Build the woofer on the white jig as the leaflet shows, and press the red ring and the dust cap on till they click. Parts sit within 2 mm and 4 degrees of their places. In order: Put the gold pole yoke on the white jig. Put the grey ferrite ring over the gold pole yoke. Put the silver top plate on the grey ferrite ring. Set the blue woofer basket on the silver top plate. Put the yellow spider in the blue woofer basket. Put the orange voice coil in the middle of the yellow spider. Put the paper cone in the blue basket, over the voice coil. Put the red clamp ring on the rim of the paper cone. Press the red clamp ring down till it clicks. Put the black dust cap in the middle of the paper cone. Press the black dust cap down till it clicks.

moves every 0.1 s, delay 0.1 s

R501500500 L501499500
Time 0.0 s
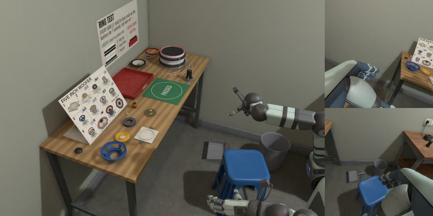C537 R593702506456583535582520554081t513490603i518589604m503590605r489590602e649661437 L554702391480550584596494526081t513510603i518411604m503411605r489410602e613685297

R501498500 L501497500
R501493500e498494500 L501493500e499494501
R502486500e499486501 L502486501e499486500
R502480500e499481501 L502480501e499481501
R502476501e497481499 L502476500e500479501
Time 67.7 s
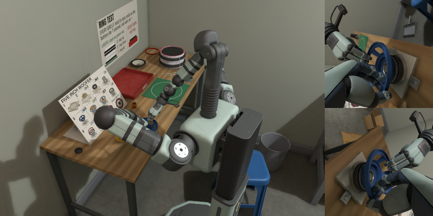C537 R486752553467592522445500416012t512526604i519551605m506551605r492536546e561657577 L470752526467592522446500416012t513473605i520448605m505450605r492464547e449662446

Rm500506501r500498505 Li500495500m500493500
Rr500498506 Lt500503500i500498500m500497500r500501505
Rr500499505 Lr500501504
Rm500501500r500500504 Lr500501504
R501496499 L500496499
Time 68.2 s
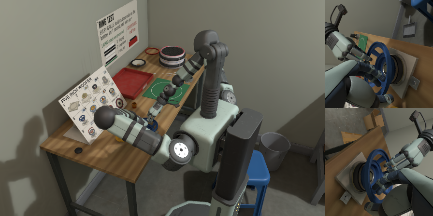C537 R486752553467592522445500416025t512520604i519558605m506558605r492534553e561656577 L470752526467592522446500416026t513480605i520442605m505441605r492466553e449662446

R501490499 L500489499
R501484499 L501483499
R501480499 L501480498
R500483499 L500484498
R500492499 L500492499
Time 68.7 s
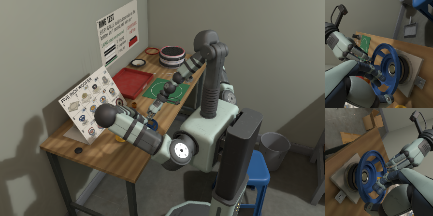C537 R487746553467592522445500416026t512520604i519558605m506559605r492534555e564653575 L470745526467592522446500416026t513480605i520442605m505441605r492466555e451658444

R500498499
hold
hold
hold
hold
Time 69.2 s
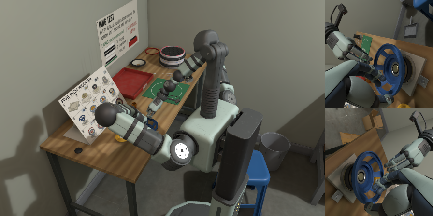C537 R486744553467592522445500416026t512520604i519558605m506559605r492534555e565652575 L470744526467592522446500416026t513480605i520442605m505441605r492466555e451656443

R500499498 L502499499
hold
hold
hold
Lt500501500i500498501m500501500
Lt500507501i499491502m500508495
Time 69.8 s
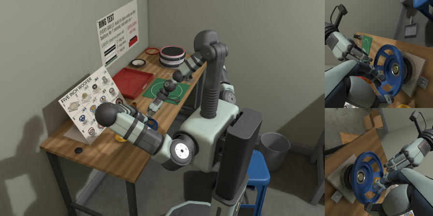C537 R486744553467592522445500416026t512520604i519558605m506559605r492534555e565652574 L470744526467592522446500416026t513480605i520441605m505441605r492466555e451656443

Lt500518501i496480501m499518481
Lt500525499i494475498m500518469
Lt500523498i495480497m501513466
Li496489497m501505480
Lm500501490
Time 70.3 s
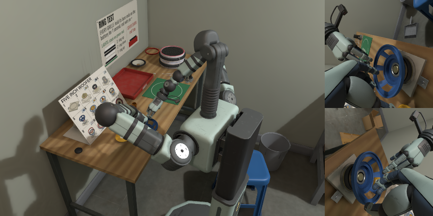C537 R486744552467592522445500416026t512520604i519558605m506559605r492534555e565652574 L470744526467592522446500416056t513507604i514413605m505463569r492466555e451656443

Lm500500496
Lm500500497
hold
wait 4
R497497506499503501500 L494501501499497498500
R492495514498507502500 L488502503498493495500
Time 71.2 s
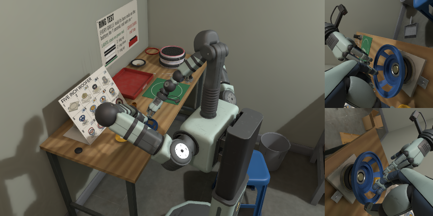C537 R486744553467592522445500416026t512520604i519558605m506559605r492534555e565652574 L470744526467592522446500416059t513510603i513414605m505464562r492466555e451656443

R487494522496511504500 L482503506497490492500
R484493528495513505500 L477504507497487490500
R483491531495515505500 L475505508497486490500e493514502
R482490532495516505500 L475505508496486490500
R482490532496516505500 L475504508496485489500
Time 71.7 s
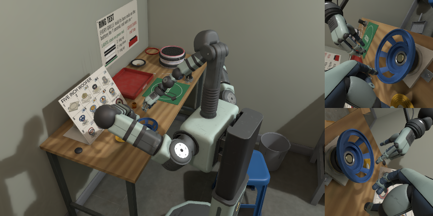C537 R479741565465591522430490430026t512520604i519558605m506559605r492534555e567655577 L460746529478597511464503407059t513510603i513413605m505464562r492466555e449660444

R483491531496515505500e498511506 L474505508496485489500
R483491530495515505500e497511506 L475509508497486490500
R484492529495514504500e495509504 L477514507497487491500
R487493523497511503500 L484519504498491493500
R491494516498508503500 L492521502499495496500
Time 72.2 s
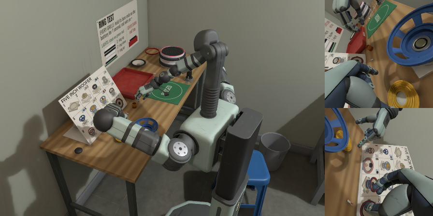C537 R469736583464590523414478454026t512520604i519558605m506559605r492534555e566660580 L447751534497600501490501400059t513510603i513413604m505464562r492466555e447667448

R496496507499505502500 L497513500
R499498501
L501499498
hold
hold
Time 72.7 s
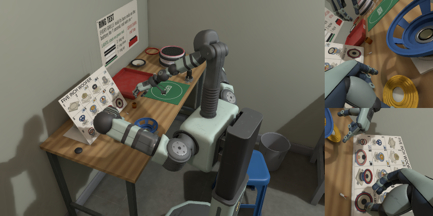C537 R466735588464590524411475461026t512520604i519558605m506559605r492534555e565661580 L444756534500600500495500400060t513510603i513413604m505464562r492466555e446672450

hold
R501499499 L500499500
L499499500
hold
hold
hold
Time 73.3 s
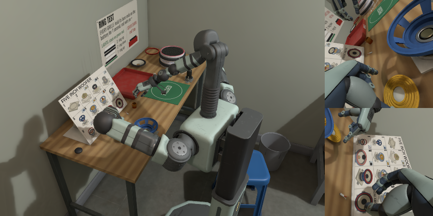C537 R466735588464590524411475461026t512520604i519558605m506559605r492534555e566661580 L444756535500600500495500400060t513510603i513412604m505464562r492466555e446672450

hold
L501507497
L502514496
L501518496
L501518496
L501516497
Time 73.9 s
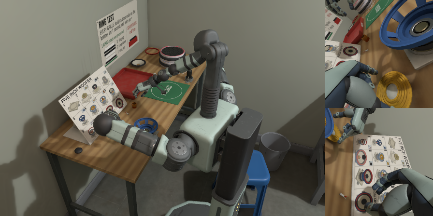C537 R466735588464590524411475461026t512520604i519558605m506559605r492534555e566661580 L444763534500600500495500400060t513510603i513412604m505464562r492466555e446675451

L501512498
L501506499
hold
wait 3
Lt500496501i500501500
Lt500493501i500504501
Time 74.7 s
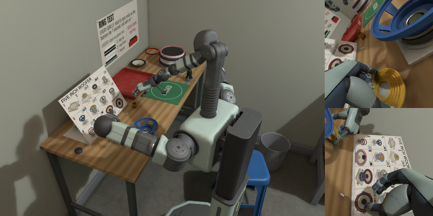C537 R466735588464590524411475461026t512520604i519558605m506559605r492534555e566661580 L444767533500600500495500400059t513510603i513413604m505464562r492466555e445678452

Li500505501
Lt500493502m500500499r500500499
Lm500500498r500500498
Lm500500497
Lr500500498
